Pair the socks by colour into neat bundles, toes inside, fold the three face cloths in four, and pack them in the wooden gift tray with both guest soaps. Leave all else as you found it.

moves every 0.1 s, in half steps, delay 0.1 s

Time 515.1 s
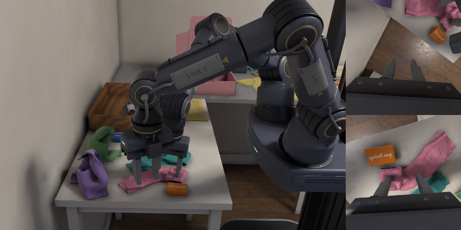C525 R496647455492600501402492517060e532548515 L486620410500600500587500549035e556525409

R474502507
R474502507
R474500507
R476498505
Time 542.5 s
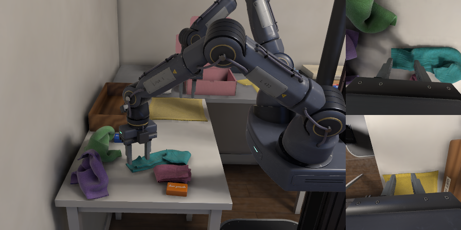C525 R516620548500600500400500500036e571514578 L475647471500600500587500550052e530542440

hold
L502498500
hold
L502498498502500500500
L500502498
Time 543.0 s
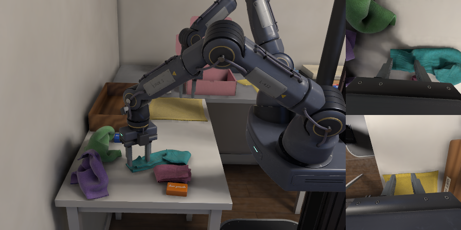C525 R516620548500600500400500500036e571514578 L475649471500600500587500550052e530543440

L500504498
L502506500
L502506500
L502508500
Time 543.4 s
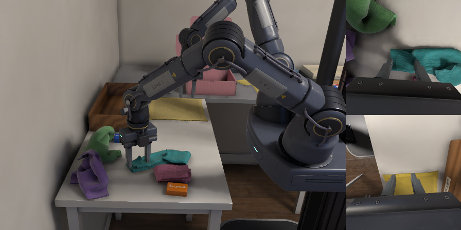C525 R516620547500600500400500500036e571514578 L475650471499600501587500550052e529543440

L502508498
L502508498
L502506500500500500494
L502508500
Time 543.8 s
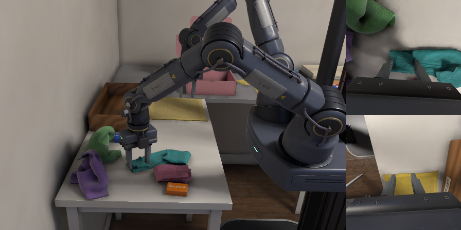C525 R516620548500600500400500500036e571514578 L475651471500600501587500550052e529544440

hold
L502506498
hold
R500498498
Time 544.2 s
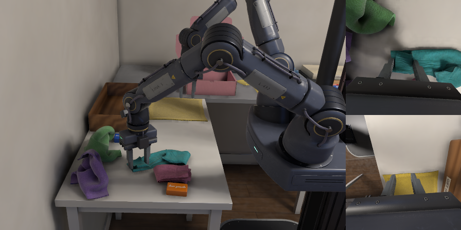C525 R516620547500600500400500500036e571514578 L475651472500600501587499550046e529545440

L500506498498500502494
L502506498
L506504499500500502494
L508504502
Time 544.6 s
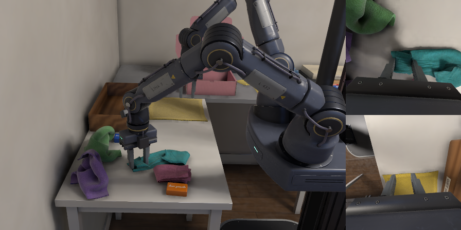C525 R516620547500600500400500500036e571514578 L475651472500600500587500550040e529545441

L508506502500500502494
L510506502
L510506502498500500494
L511506504
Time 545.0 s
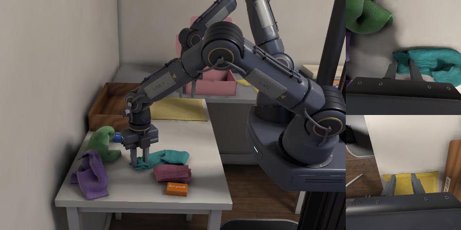C525 R516620547500600500400500500036e571514578 L476651472499600501587500550028e529544440

L510506502500500500495
L510506502
L510506502500498500491
L511506504500500500491
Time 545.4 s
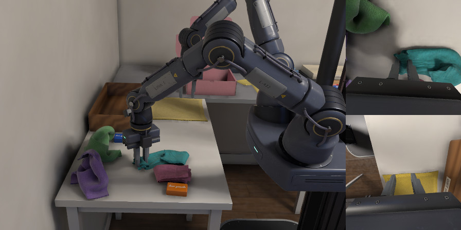C525 R516620547500600500400500500036e571514578 L477651473499600501587500550017e529543441

L510506502
L512506502
L513506505
hold
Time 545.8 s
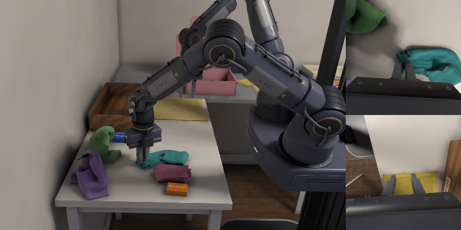C525 R516620547500600500400500500036e571514578 L478651474499600501587500550008e530542441

L508506502
hold
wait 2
L504504499498500500500
L506500499
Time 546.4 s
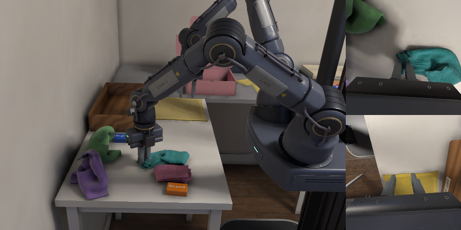C525 R516620547500600500400500500036e571514578 L479651474499600501587501550008e530542441

L506492501497502504500
L508484502497504505500
L509478504495506507500
L511474504492508509500
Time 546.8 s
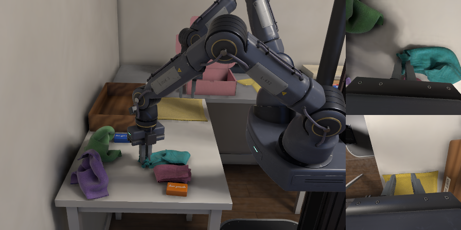C525 R516620547500600500400500500036e571514578 L480649474497600498588504548008e531540443

L515476507492512511500
L517478507493514513500
L519482508493514513500
L521484508493516513500
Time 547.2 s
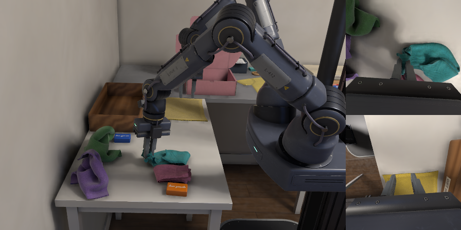C525 R516620547500600500400500500036e571514578 L483645476488599494591513540008e536534446

L524488511495518513500
L524490511496518511500
L524494511496520511500
L524496511498520512500
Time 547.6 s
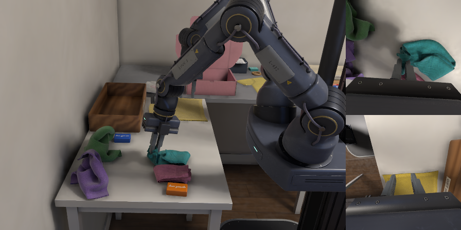C525 R516620547500600500400500500036e571514578 L487642478479597492593523527008e541528449

L526496511500522510500
L526496511500522508500
L527498509499524506500
L527500506497524504500
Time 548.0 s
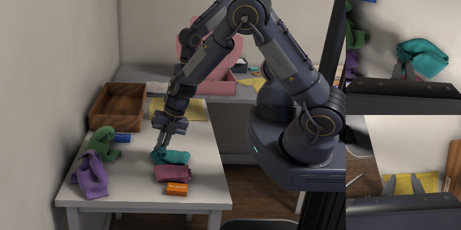C525 R516620547500600500400500500036e571514578 L492642481471596495595529513008e545524452

L527502506498524498500
L526504503501524494500
L526508503502522488500
L526510503503518486500
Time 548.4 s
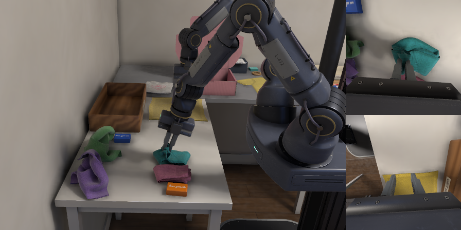C525 R516620547500600500400500500036e571514578 L497643482473596500596527495008e546523450

L520512500499512484500
L516512499499508484500
L512508500499506485500
L508504500500502492500
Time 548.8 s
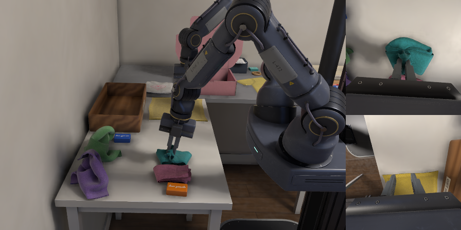C525 R516620547500600500400500500036e571514578 L501645482484599502598516488008e543526444

L504502499499500496500
hold
hold
hold
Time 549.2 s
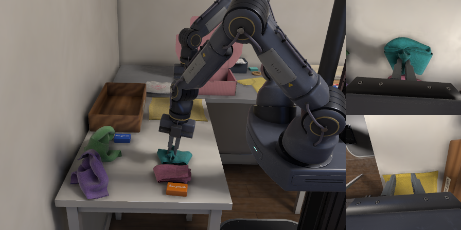C525 R516620547500600500400500500036e571514578 L502646482487599501598513487008e542527443

hold
L502498500
hold
hold
L502498498500500500508
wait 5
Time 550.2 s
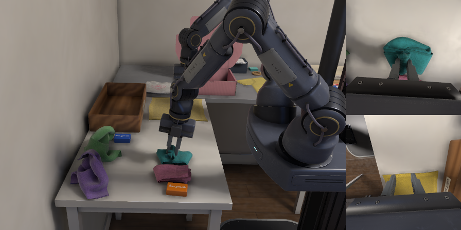C525 R516620547500600500400500500036e571514578 L502646482487599501598513487016e542527443

L500500500500500500503
hold
L502500498500500498507
L507500497500500492500
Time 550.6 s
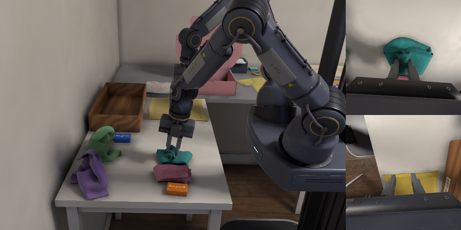C525 R516620547500600500400500500036e571514578 L502646482487599501598513487025e541528443

L509500498498502487510
L511498498498502481500
L515498499498500479508
L521498498498500479500
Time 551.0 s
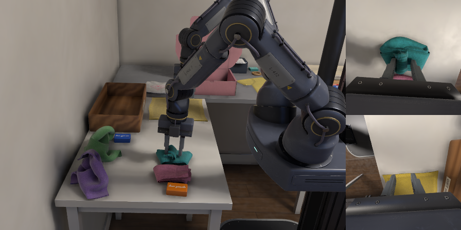C525 R516620547500600500400500500036e571514578 L503646482497600500599503486042e539530440

L526498495498500481504
L527498495497500485500
L529498496498500489500
L529498496500500492500
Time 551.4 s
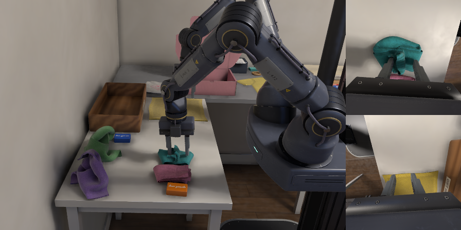C525 R516620547500600500400500500036e571514578 L508646482510599498599490486048e537532439

L527498495499500494500
L527500495
L525498497500500500503
L526498495
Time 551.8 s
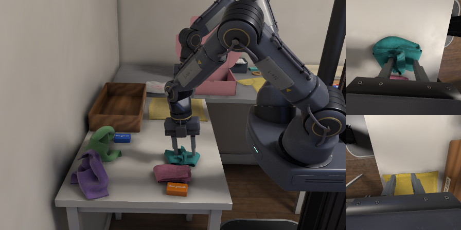C525 R516620547500600500400500500036e571514578 L514646481513599498598486486048e538532438

L526500495
L527500495
L527500495
L525500497
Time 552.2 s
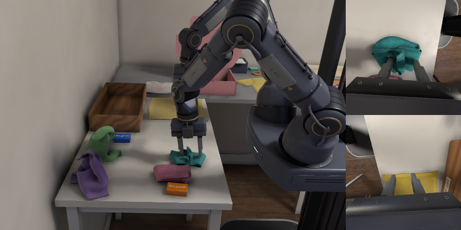C525 R516620547500600500400500500036e571514578 L519646480513599498598487486051e540529437

L523500496
L517500497
L511500498
L506498499
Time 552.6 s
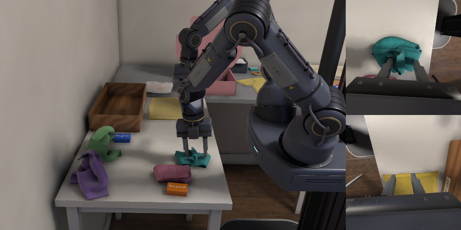C525 R516620547500600500400500500036e571514578 L523646479513599498598487486051e541528437

L504498499
hold
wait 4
L502496498
L502490498500500502497
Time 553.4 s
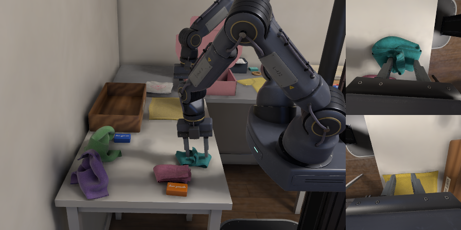C525 R516620547500600500400500500036e571514578 L523646479513599498598487486051e542528437

L500480500501500504497
L498474500501498506489
L492468500502496509500
L484468501502492513484
